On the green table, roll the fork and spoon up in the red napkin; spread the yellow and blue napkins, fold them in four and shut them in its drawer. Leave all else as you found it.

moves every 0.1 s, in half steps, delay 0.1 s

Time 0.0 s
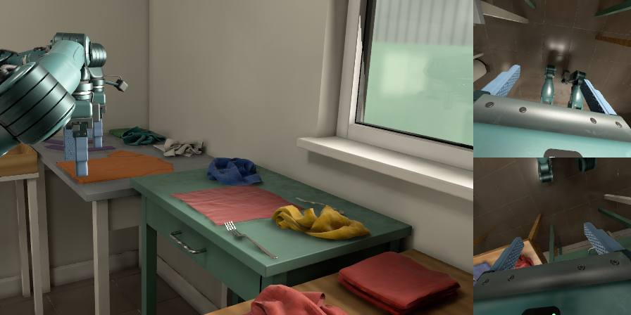C514 R425566478500600499454501589110e436525405 L410573562500600500545500411110e343531594

hold
R500496500 L500496500
R500486500e500486500 L500486500e500486500
R500470500e500470500 L500470500e500470500
R500458500e500458500 L500456500e500458500
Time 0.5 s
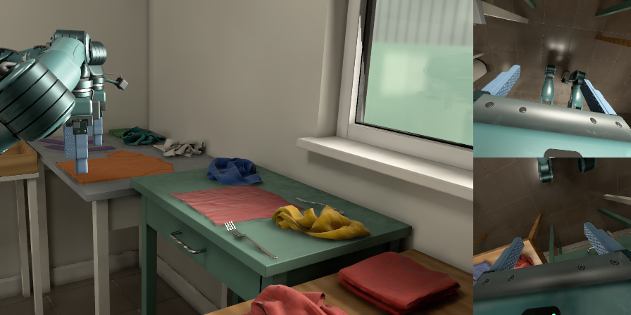C514 R425563478500600499454501589110e435522405 L410570562500600500545500411110e343528594

R500448500e499454502 L500448500e501454498
R500448500e499454502 L500448500e501454498
R500454500e500456500 L500454500e500456500
R500456500e500456500 L500456500e500456500
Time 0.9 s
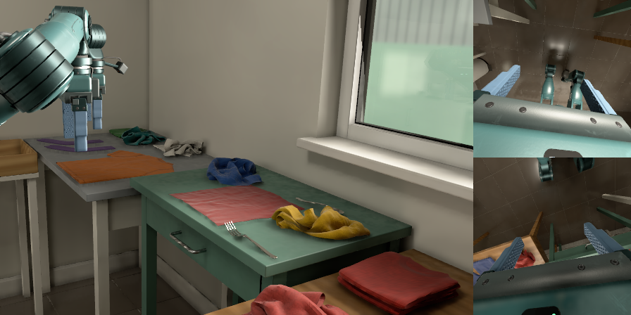C514 R425554478500600499454501589110e435515406 L410560562500600500545500411110e343521593

R500456500e500456500 L500458500e500456500
R500458500e500458500 L500458500e500458500
R500462500e500460500 L500460500e500458500
R500460500e500458500 L500460500e500458500
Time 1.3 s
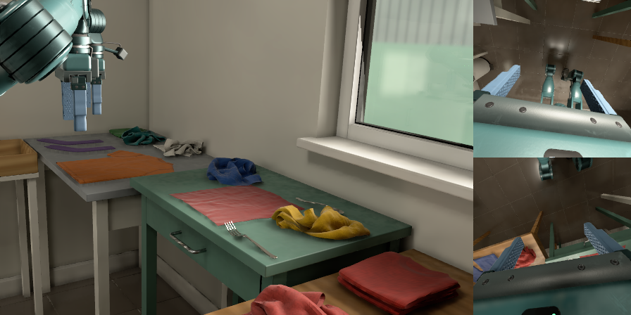C514 R425543478500600499454501589110e435504406 L410550562500600500545500411110e343509593

R500458500e500458500 L500460500e500458500
R500458500e500458500 L500460500e500460500
R500464500e501460498 L500464500e499462502
R500476500e503466499 L500474500e499466502
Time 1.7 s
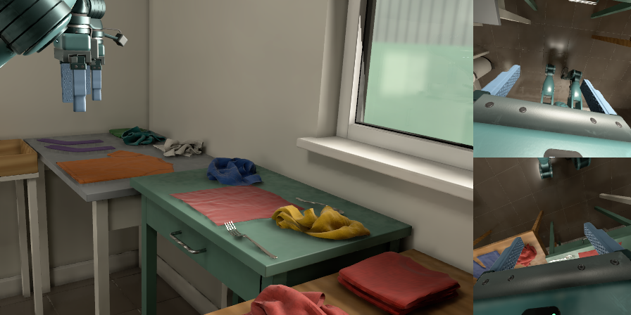C514 R425535478500600499454501589110e435495406 L410542562500600500545500411110e343501593

R500490500e503482499
hold
hold
hold
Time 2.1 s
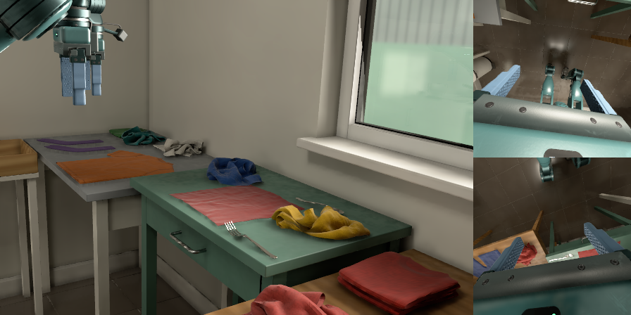C514 R425534478500600499454501589110e436493405 L410541562500600500545500411110e343498594

hold
hold
B505500501
B514501503
B526502505
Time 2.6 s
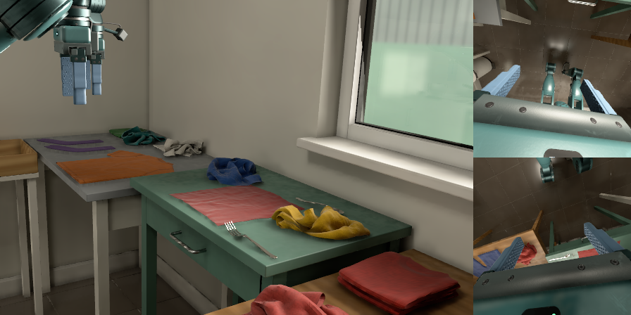C514 R426533479501600500454501589110e438493407 L411540563500600501545500411110e344498595

B536502506
B546502508
B553503509
B560504511
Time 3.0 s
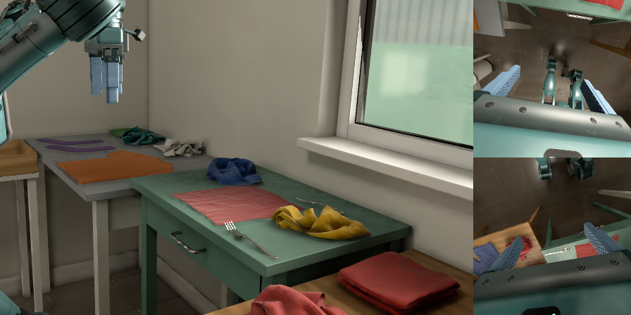C514 R439534489500600499452501588110e449493415 L422540572500600501547500412110e353498601

B565504511
B569504512
B570504512
B570505513
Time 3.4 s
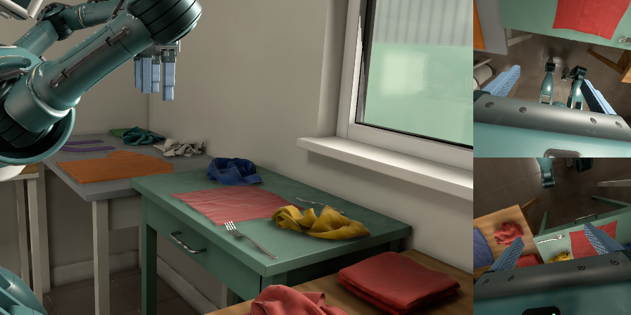C514 R465534509500600499449501586110e481493437 L446541591500600500550500414110e376498619

B568505513
B565504512
B560503511
B554503509
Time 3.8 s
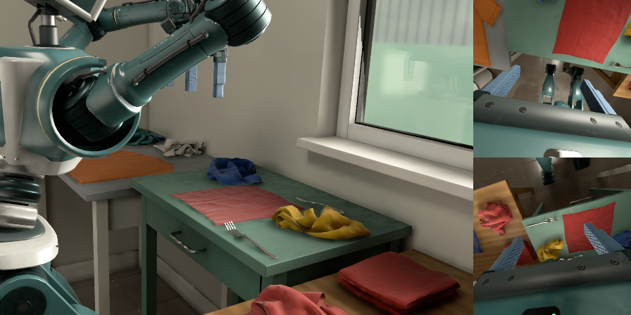C514 R488534528500600499446501584110e505493456 L465541610500600500553500415110e395498635

B546503508
B537502507
B527501505
B517501503
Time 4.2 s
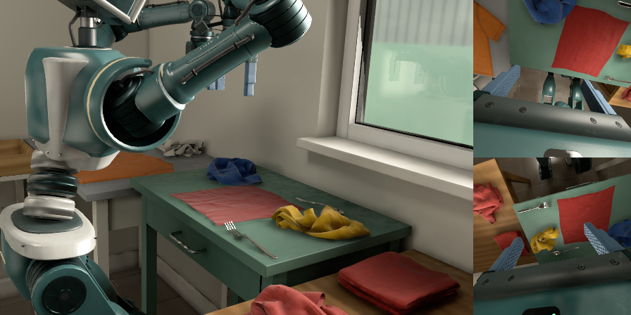C514 R501534539500600499444501583110e520493468 L476541621500600500555500416110e406498644

hold
hold
hold
hold
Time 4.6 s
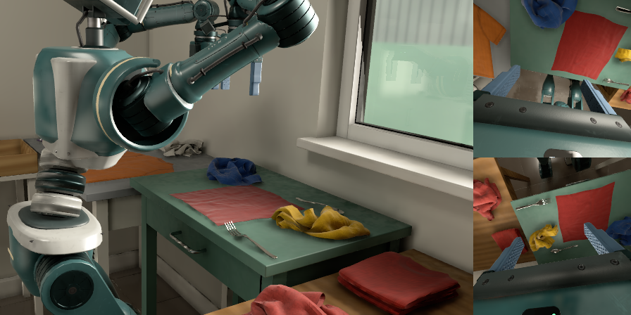C514 R501534540500600499444501583110e521493469 L477540621500600500555500417110e407498645

hold
hold
hold
R514518509500514500460
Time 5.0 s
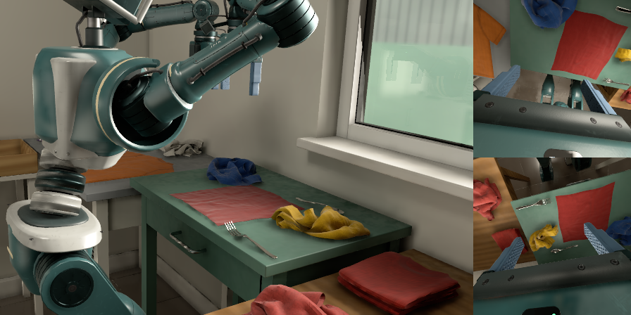C514 R502534540500600499444501583110e521493469 L477541621500600500555500417110e407498645

R528538520500530500460
R537548526500536500460
R537548526500536500460
R535546525500536500460
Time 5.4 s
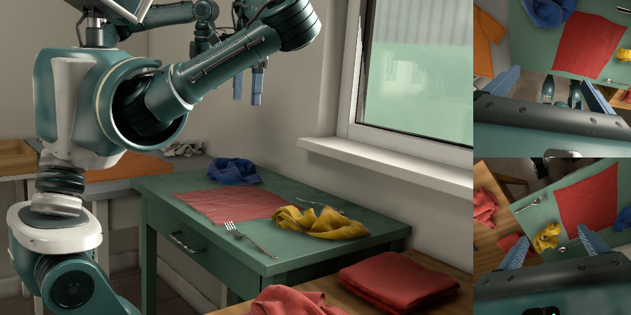C514 R508542545500600499465501593081e523495472 L477541622500600500555500417110e407498645

R533546524500536500465e506506516
R533546524500536500500
R536546523501536498500
R536546523501536498500
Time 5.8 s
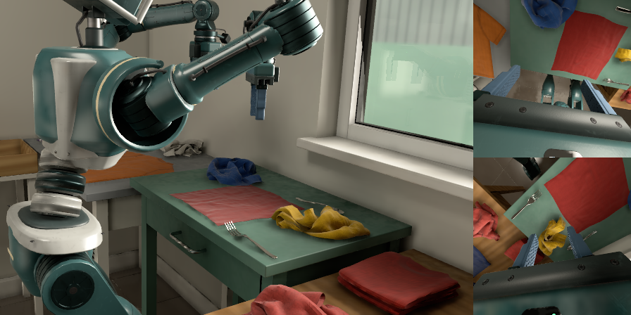C514 R515552550500600499490501600046e525497476 L477541622500600500555500417110e407498645

R535544525500536500500
R533546524500534500500
R535546525501534498500
R535546525501536498500
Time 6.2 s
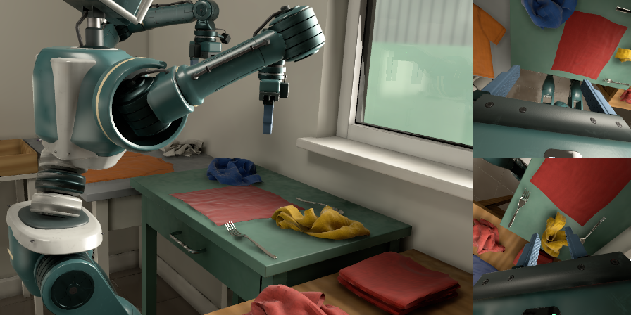C514 R522560555500600499513501599046e527500480 L477541622500600500555500417110e407498645

R535546525502536501500e506510525
R536546523500536500500
R536546523500536500500
R533546524501536498500
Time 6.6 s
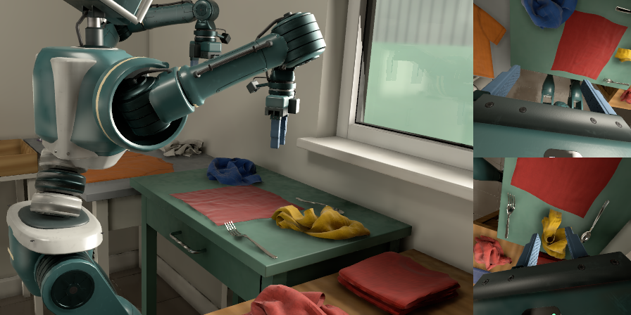C514 R529570560500600499538501592046e528502485 L477541621500600500555500417110e407498645

R533546524501536498500
R535544525501534498500
R536546523500536500500
R536546523500536500500
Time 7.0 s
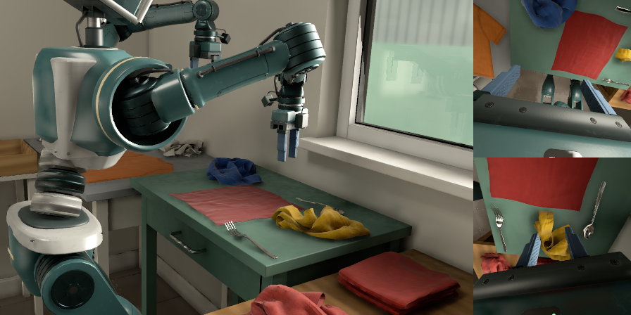C514 R537581566500600499563501577046e530508493 L477541622500600500555500417110e407498645

R535546525503536499500
R535544525503534499500
R532542521500532500500
R520528514500522500500
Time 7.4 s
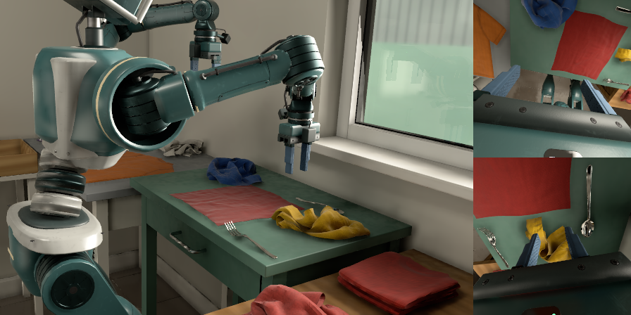C514 R544590571499600500581501559046e531514500 L477541621500600500555500417110e407498645

hold
hold
hold
hold
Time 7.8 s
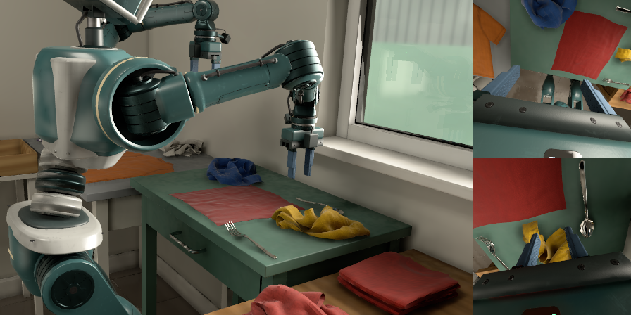C514 R545592571500600500583500556046e531515501 L477541621500600500555500417110e407498645

hold
R527520517502500496485
R553540533503500493500e497530540
R564552538504500491500
R560548537506498492500
